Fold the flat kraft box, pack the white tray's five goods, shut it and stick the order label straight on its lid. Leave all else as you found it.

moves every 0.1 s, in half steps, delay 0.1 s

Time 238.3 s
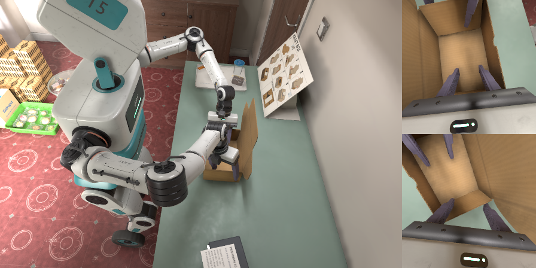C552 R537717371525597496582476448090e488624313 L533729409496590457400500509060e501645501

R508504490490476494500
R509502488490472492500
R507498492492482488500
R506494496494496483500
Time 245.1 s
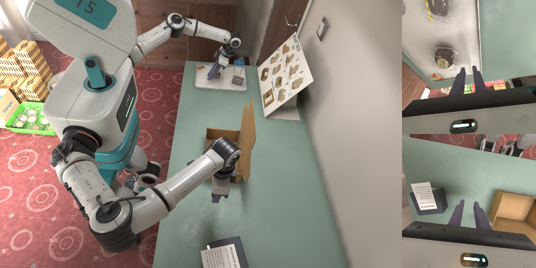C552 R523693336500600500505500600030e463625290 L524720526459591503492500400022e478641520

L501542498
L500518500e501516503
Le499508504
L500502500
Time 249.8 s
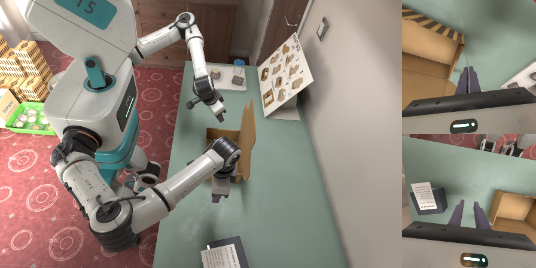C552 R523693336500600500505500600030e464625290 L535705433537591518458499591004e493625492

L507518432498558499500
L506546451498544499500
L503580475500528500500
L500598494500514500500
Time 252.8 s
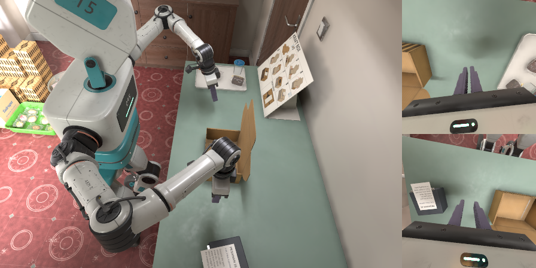C552 R523693336500600500505500600030e463626290 L528707473525597501480504598008e464636530

L484516618498484510503
L484516618498484510503
L481514619500484511503
L481514619501484509503
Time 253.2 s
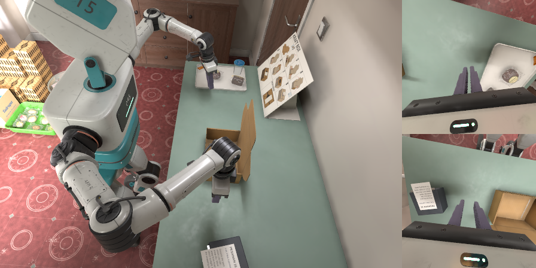C552 R523693336500600500505500600030e463625290 L524710499517598501468504595008e449645538

L484516618499484508489
L484516618498484510500
L482514618500484511500
L484514618501484509500
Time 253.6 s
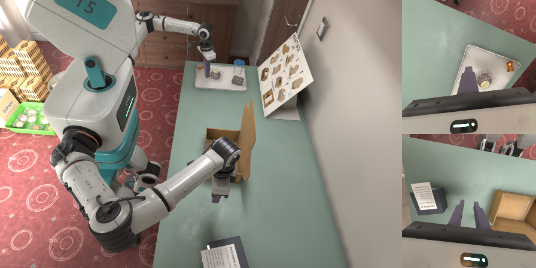C552 R523693336500600500505500600030e463625290 L520714526509600501457503590000e440649541

L484516618499484508500
L484516618498484510500
L485512610501486509500
L494506566502492505500
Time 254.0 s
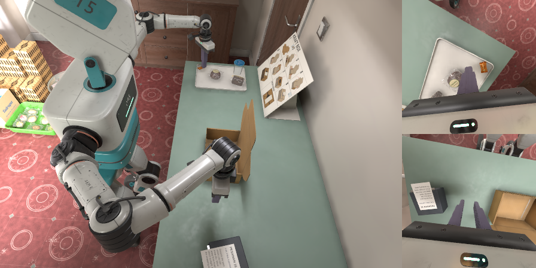C552 R523693336500600500505500600030e463625290 L516717553502600499446502584000e441650541

L500502522
hold
hold
hold
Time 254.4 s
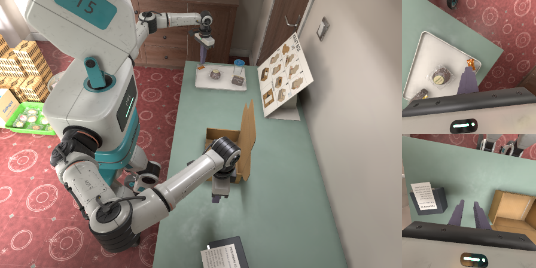C552 R523693336500600500505500600030e463625290 L515718561499600500443500582000e443649540

hold
L490512505500494500500
L481526510500488500500
L486536508
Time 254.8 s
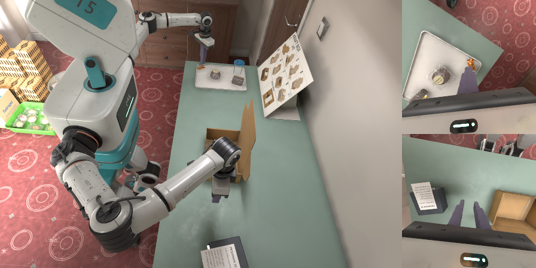C552 R523693336500600500505500600030e463625290 L514719561499600500442500581000e442650540

L495538502
L497530501
L500518500
L504508495
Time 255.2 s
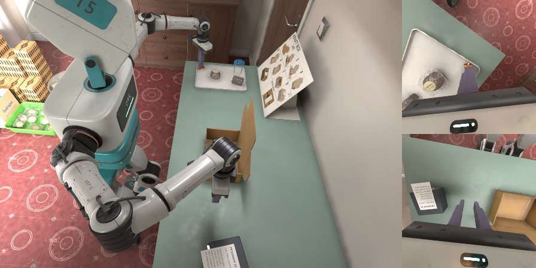C552 R523693336500600500505500600030e463625290 L512727563499600500439499579000e441651541

L509504488
L510504485
L510502487500500500514
L505494493
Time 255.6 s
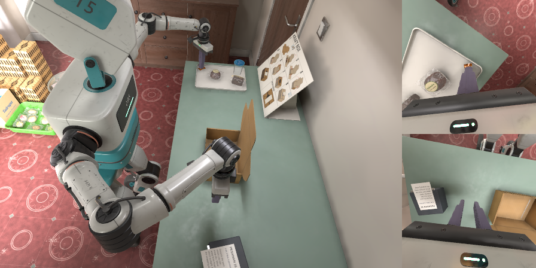C552 R523693336500600500505500600030e463625290 L514727561500600500439500579000e442651541

L501484498500500500540
L499480502498500499540
L499486504500500500530
L499492502500500500500
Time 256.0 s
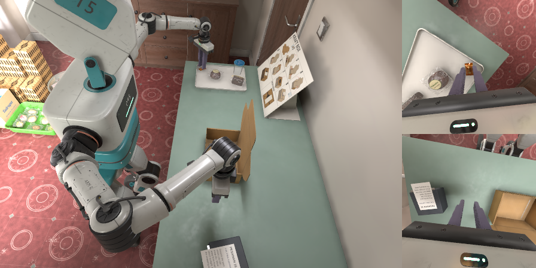C552 R523693336500600500505500600030e463625290 L514724560500600500439500579034e442651541

hold
hold
hold
L500518500
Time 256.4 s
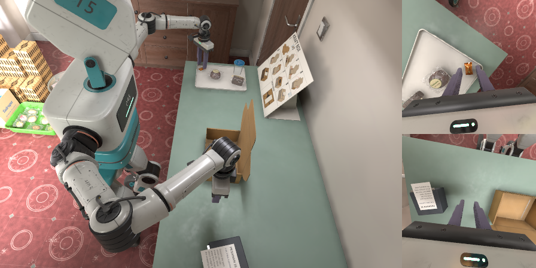C552 R523693336500600500505500600030e463625290 L514723560500600500439500579042e442650541

L500532500
L500528500
L500514500
L500514500500500500496
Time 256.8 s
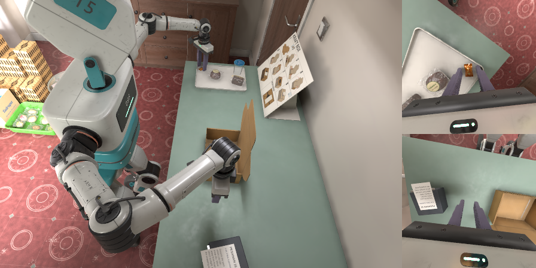C552 R523693336500600500505500600030e463625290 L514727560500600500439499579043e442651540

hold
hold
hold
L500514500496500499496
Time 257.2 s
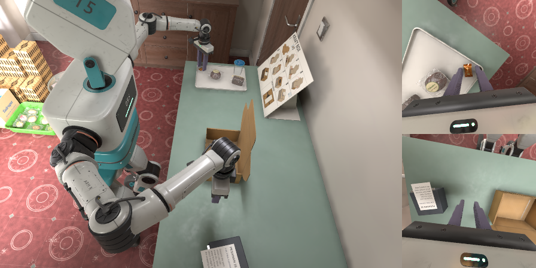C552 R523693336500600500505500600030e464625290 L514727560499600501439498579039e443651540

hold
L501514498498500499496
hold
L501512498497500497496
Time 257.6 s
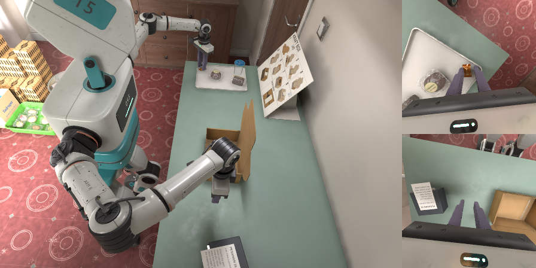C552 R523693336500600500505500600030e463625290 L514727560498600501438498579032e443651540

hold
L501514498498500499496
L501514498498500499500
L501514498498502499496
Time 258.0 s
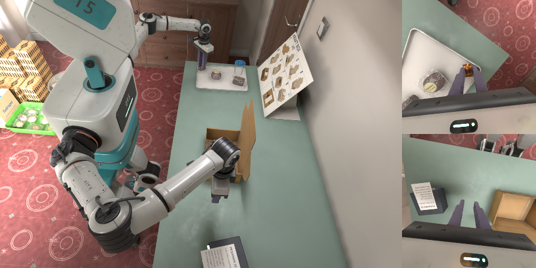C552 R523693336500600500505500600030e463625290 L514727560499600501438498579025e443651540

hold
L501514498497500497496
hold
L501514498498500499496
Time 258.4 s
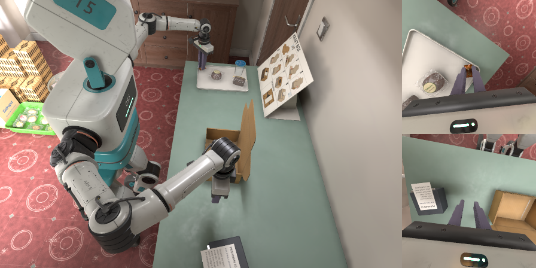C552 R523693336500600500505500600030e463625290 L514727560499600501439499579018e443651540

hold
L501514498498500499496
hold
L501514496498500499497
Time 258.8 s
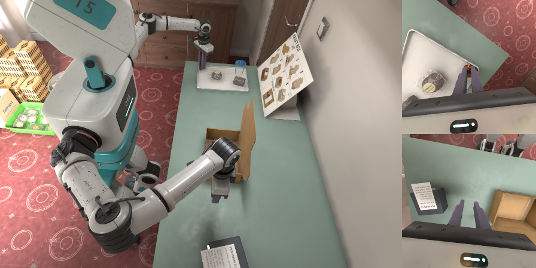C552 R523693336500600500505500600030e463625290 L514727560499600501439499579012e443651540

hold
L501514498498500499497
hold
hold
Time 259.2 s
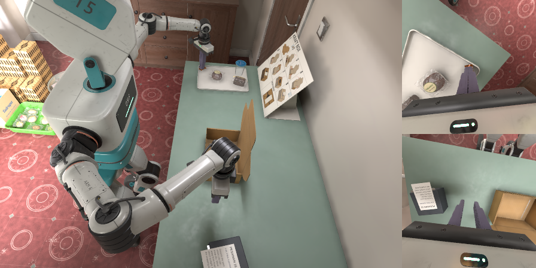C552 R523693336500600500505500600030e463625290 L514727560500600500439500579000e442651540

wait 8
L497496503
L497478503499500502530
L500460500
L501456498
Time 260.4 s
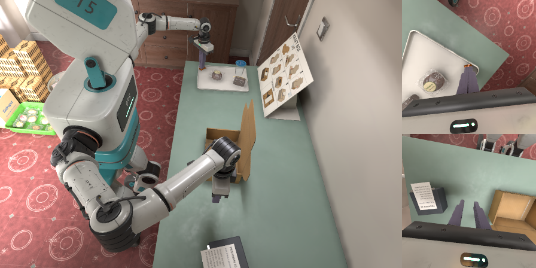C552 R523693336500600500505500600030e463625290 L514725560500600500439500579000e442651541

L500474500
hold
L500500500
hold
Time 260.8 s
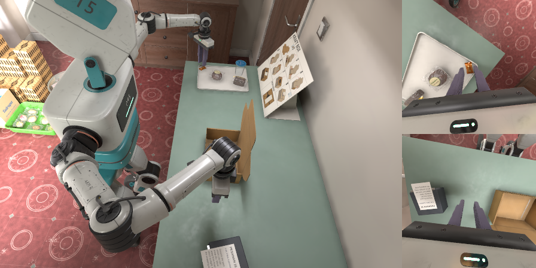C552 R523693336500600500505500600030e463625290 L514719560500600500439500579030e442650541

hold
hold
L504512501500496500477
L506524502500490500470
L504530501500492500500
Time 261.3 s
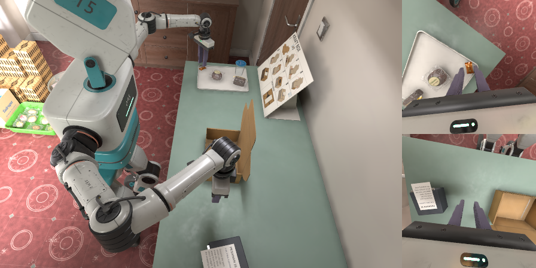C552 R523693336500600500505500600030e463625290 L515721560500600500437500577030e442650540

L502532501
L502526501
L503516499
L507508494
